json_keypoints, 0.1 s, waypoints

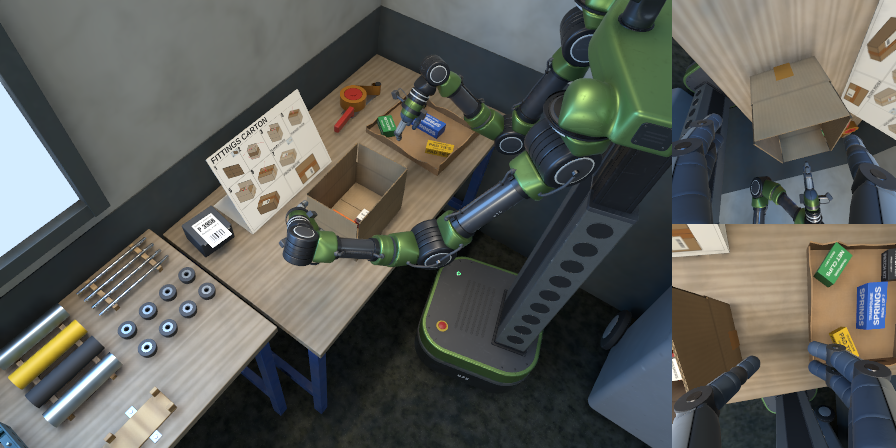R 485 -113 228, 12 -14 -98, -29 -95 10, 52, tips 0 -35 145, 12 34 147, -12 34 147. L 586 356 251, -13 -62 -78, 84 -49 25, 126, tips 0 75 146, 12 -74 147, -12 -74 146. Base. Camera 246 1070 1368, 22 -54 -82, -92 -39 1
{"right": {"points": [470.1, -96.7, 346.3, 495.3, -79.1, 224.9, 474.2, -147.4, 231.9], "thumb": [0.0, -34.8, 145.3], "index": [11.5, 34.1, 146.9], "middle": [-11.5, 34.1, 146.8]}, "left": {"points": [601.5, 429.7, 344.0, 647.4, 320.1, 269.1, 525.1, 391.2, 232.7], "thumb": [0.0, 75.2, 145.6], "index": [11.5, -74.1, 146.5], "middle": [-11.5, -74.1, 146.4]}, "base": [0.0, 0.0, 0.000]}

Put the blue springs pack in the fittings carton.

{"right": {"points": [456.9, -179.0, 321.2, 485.9, -163.7, 200.4, 464.0, -231.3, 207.7], "thumb": [0.0, -35.1, 145.3], "index": [11.5, 33.8, 146.9], "middle": [-11.5, 33.8, 146.9]}, "left": {"points": [601.6, 428.8, 344.4, 647.2, 318.9, 269.6, 525.6, 390.9, 232.5], "index": [11.5, -74.0, 146.6], "middle": [-11.5, -74.0, 146.4]}, "base": [0.2, -0.6, 0.000]}
